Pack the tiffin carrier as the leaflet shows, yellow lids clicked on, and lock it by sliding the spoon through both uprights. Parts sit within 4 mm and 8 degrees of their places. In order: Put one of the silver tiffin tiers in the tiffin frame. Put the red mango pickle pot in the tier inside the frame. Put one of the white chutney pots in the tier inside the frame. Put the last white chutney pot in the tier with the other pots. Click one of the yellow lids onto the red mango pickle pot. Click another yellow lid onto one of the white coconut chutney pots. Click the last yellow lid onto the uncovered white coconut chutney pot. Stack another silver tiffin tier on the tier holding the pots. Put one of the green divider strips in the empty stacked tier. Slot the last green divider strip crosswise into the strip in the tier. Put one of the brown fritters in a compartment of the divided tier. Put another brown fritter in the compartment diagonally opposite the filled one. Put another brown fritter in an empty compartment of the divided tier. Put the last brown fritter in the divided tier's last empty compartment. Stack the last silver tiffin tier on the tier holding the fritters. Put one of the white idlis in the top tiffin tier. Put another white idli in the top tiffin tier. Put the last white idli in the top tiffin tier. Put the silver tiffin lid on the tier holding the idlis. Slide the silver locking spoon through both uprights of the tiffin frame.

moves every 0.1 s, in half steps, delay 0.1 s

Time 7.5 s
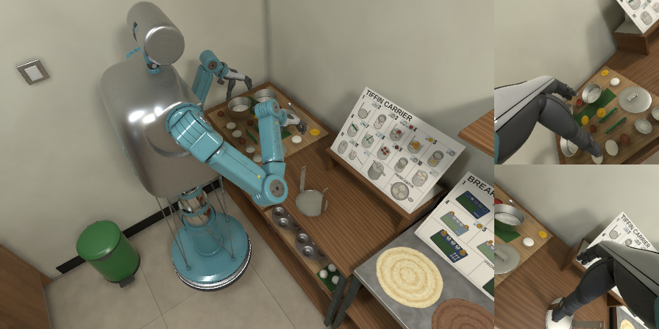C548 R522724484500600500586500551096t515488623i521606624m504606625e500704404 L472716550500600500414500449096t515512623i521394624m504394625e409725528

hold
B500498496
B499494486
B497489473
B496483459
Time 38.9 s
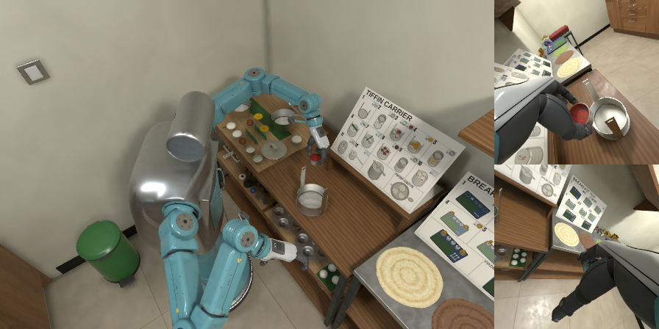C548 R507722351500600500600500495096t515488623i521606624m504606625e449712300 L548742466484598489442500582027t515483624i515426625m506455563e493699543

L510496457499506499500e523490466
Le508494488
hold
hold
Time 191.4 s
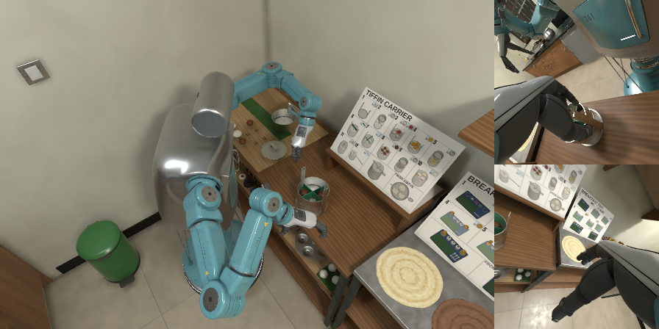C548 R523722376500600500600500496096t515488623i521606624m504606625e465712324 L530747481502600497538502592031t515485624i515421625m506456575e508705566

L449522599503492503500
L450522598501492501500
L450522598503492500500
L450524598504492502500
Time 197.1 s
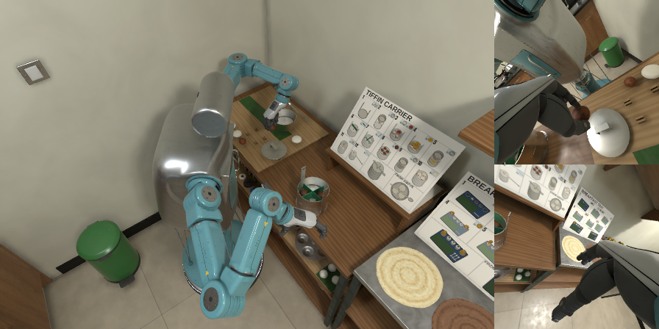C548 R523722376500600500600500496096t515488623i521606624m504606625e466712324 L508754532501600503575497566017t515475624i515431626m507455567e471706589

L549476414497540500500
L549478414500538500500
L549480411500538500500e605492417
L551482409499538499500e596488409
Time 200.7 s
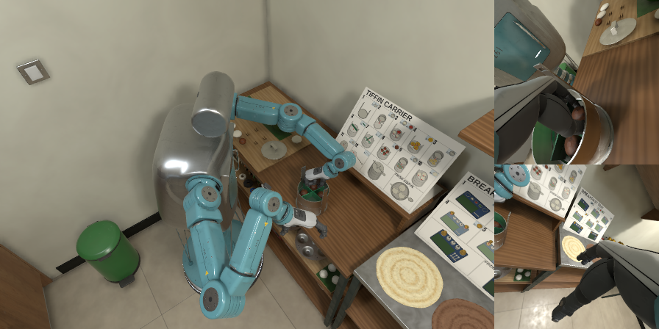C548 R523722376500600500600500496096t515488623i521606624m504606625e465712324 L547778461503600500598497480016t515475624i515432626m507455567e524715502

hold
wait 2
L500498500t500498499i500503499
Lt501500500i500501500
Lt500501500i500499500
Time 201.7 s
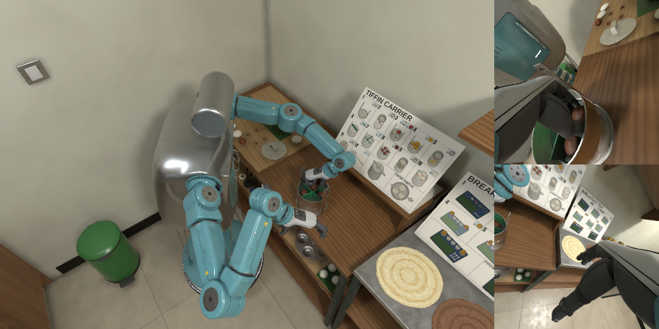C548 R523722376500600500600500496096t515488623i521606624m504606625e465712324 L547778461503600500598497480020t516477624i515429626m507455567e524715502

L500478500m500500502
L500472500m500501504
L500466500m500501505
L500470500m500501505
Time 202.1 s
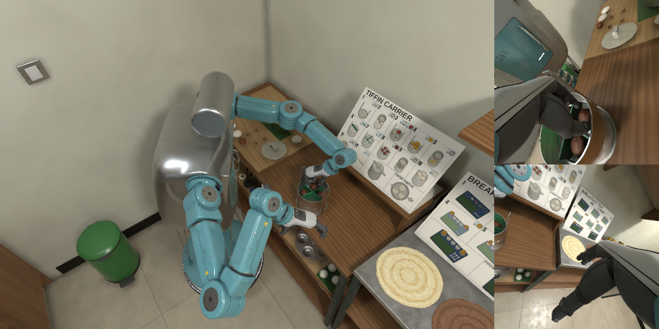C548 R523722376500600500600500496096t515488623i521606624m504606625e465712324 L547773461503600500598497480019t516477624i515429626m507456570e525713503

Lm500500502
Lm500500502
hold
hold
L500476500t500506500i500495500
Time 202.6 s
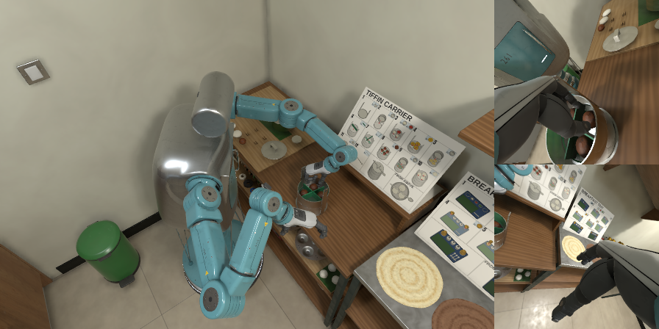C548 R523722376500600500600500496096t515488623i521606624m504606625e465712324 L547770461503600500598497480019t516477624i515429626m507457573e525711503

L500450500t500508500i500492500
L500422500e504454507
L499408501e502438506
L494404511e500432518
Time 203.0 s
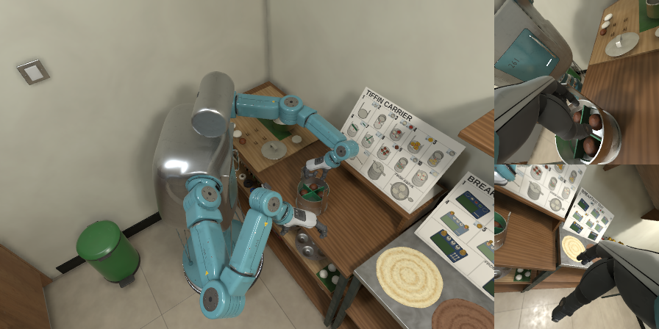C548 R523722376500600500600500496096t515488623i521606624m504606625e465712324 L547761461503600500598497480029t515484624i515422626m507457574e525706505

L484418527500498500500e502446541
L471458558500490500500e503470585
L458496583500480500500e500492620
L450518595500474503500e488504637
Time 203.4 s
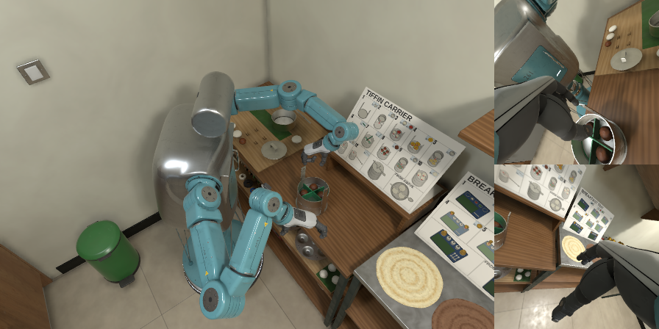C548 R523722375500600500600500496096t515488623i521606624m504606625e465712324 L544744467504600501598496483031t515485624i515421626m507457574e526694515

L449522596500470503500e477506630
L449526593500466503500
L450528595501464501500
L452530594501464501500
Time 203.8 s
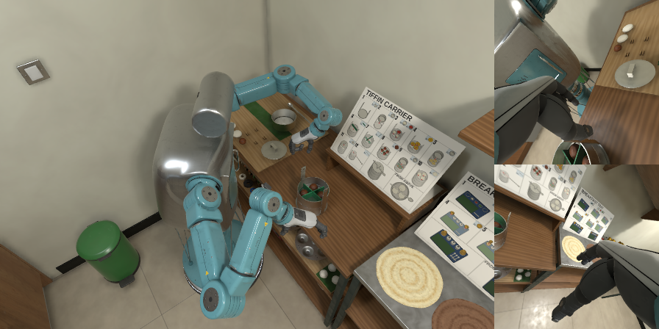C548 R523722376500600500600500496096t515488623i521606624m504606625e465712324 L533748487503600501600497504031t515485624i515421626m507457574e521695543

L452530591499464501500e433516611
L452528588499462501500e425520602
L455526585501462501500
L457526584501462501500
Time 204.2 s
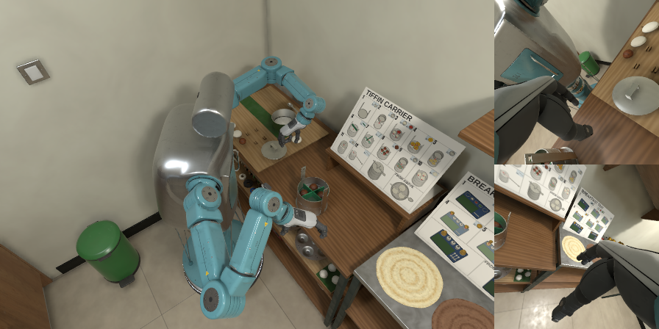C548 R523722376500600500600500496096t515488623i521606624m504606625e466712324 L523755506503600502595497531031t515485624i515421626m507457574e507699567

L457526581500462503500
L457526581500462500500
L457528581500464500500
L457528584501464501500
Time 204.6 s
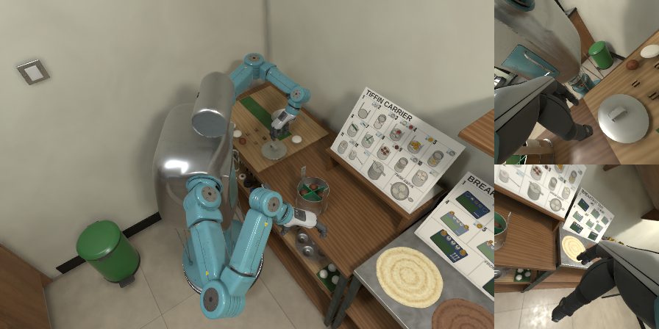C548 R523722376500600500600500496096t515488623i521606624m504606625e465712324 L514760524502600502582497557031t515485624i515421626m507457574e487703583

L457528584501462501500
L457528584500462500500
L455528585500464500500
L455530588501464501500
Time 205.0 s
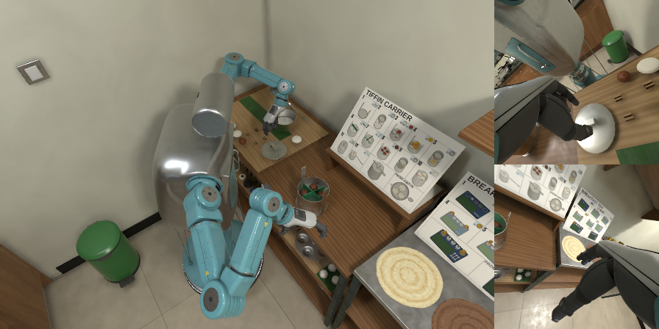C548 R523722376500600500600500496096t515488623i521606624m504606625e466712324 L505766542501600503564497577031t515485624i515421626m507457574e463705591

L452530591501464501500e401502503
L452530591500466500500e407504495
L452532591500468500500
L454532589501470501500
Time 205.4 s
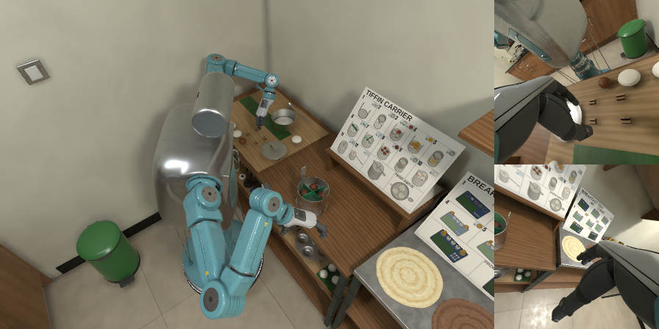C548 R523722376500600500600500496096t515488623i521606624m504606625e465712324 L495773561500600502541498591031t515485624i515421626m507457574e441706592

L455528582503474500500
L465522566501482499500
L476516545500488500500
L489508523
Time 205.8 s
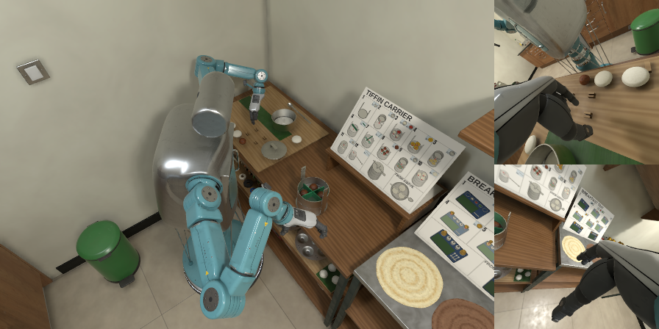C548 R523722376500600500600500496096t515488623i521606624m504606625e465712324 L485779579500600503523497597031t515485624i515421626m507457574e431705590

hold
L499500501
L500500500
B500499500
B496492500
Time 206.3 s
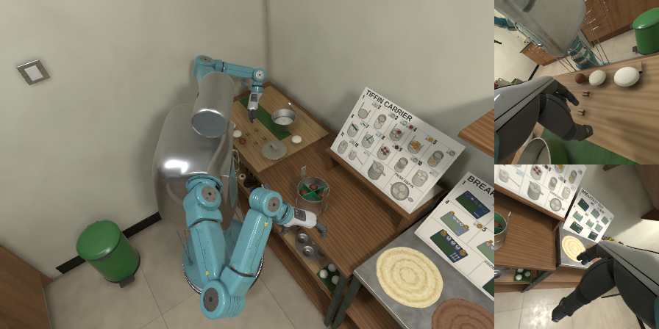C548 R523722376500600500600500496096t515488623i521606624m504606625e465712324 L484780582499600503521498598031t515485624i515421626m507457574e430705589

B490479500
B483466500
B478457500
B476452500
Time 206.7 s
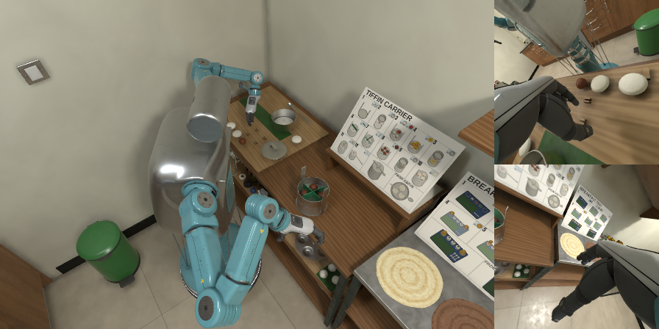C548 R519722368500600500600500496096t515488623i521606624m504606625e461712316 L480780574499600502521498598031t515485624i515421626m507457574e426705581

B477452501
B479458501
B484468500
B491481500
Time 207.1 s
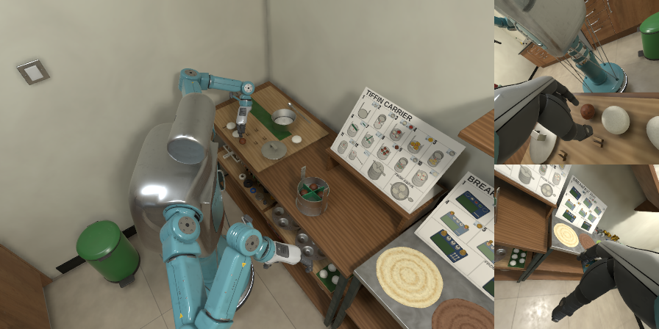C548 R508722347500600500600500497096t515488623i521606624m504606625e451712295 L468779553499600503521497598031t515485624i515421626m507457574e415705561

hold
hold
hold
hold
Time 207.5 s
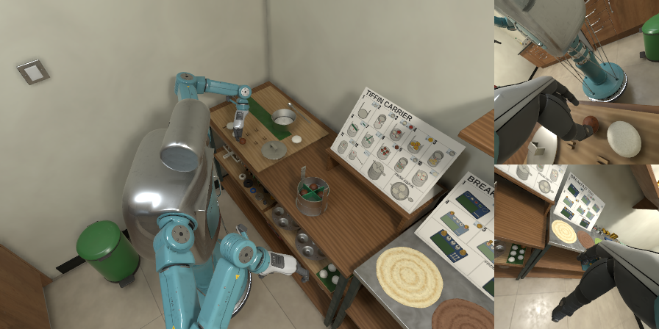C548 R506722343500600500600500497096t515488623i521606624m504606625e448712291 L466780549499600503520497598031t515485624i515421626m507457574e412705556

hold
hold
hold
hold
L506518500
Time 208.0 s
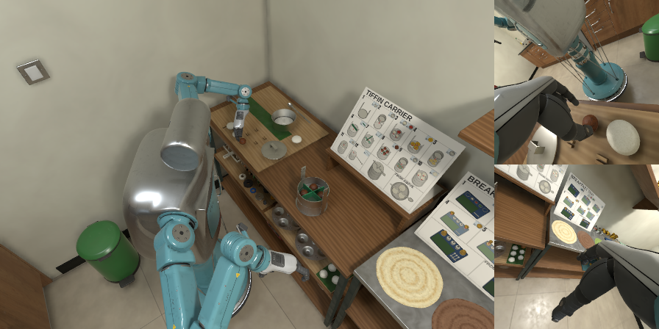C548 R506722343500600500600500497096t515488623i521606624m504606625e448712291 L466780549499600503521497598031t515485624i515421626m507457574e412705557

L511536503
L510540505
L505536503
L503530500
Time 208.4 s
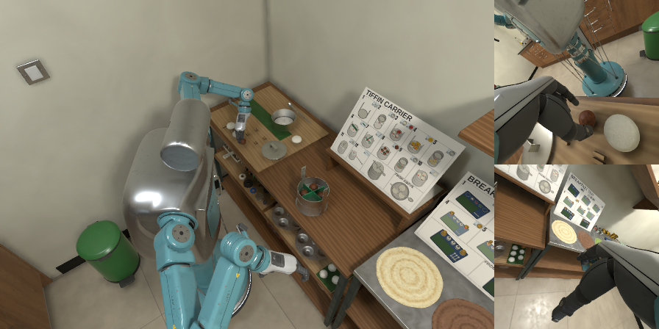C548 R506722343500600500600500497096t515488623i521606624m504606625e448712291 L468786549499600503520498598031t515485624i515421626m507457574e416705558

L500524500
L500512500
L500504500
hold
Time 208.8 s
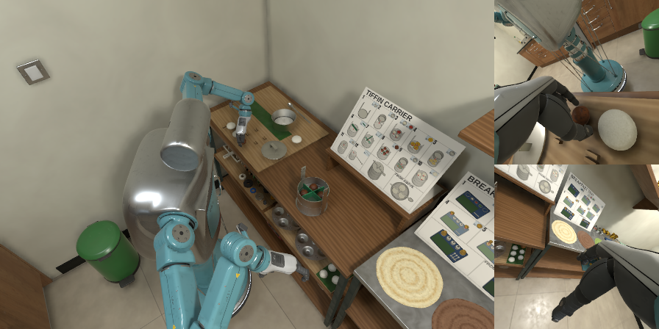C548 R506722343500600500600500497096t515488623i521606624m504606625e448712291 L468791549499600503521498598031t515485624i515421626m507457574e419706558

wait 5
L501500501
hold
hold
hold
Lt500493500i500506500
Lt500488500i500511500
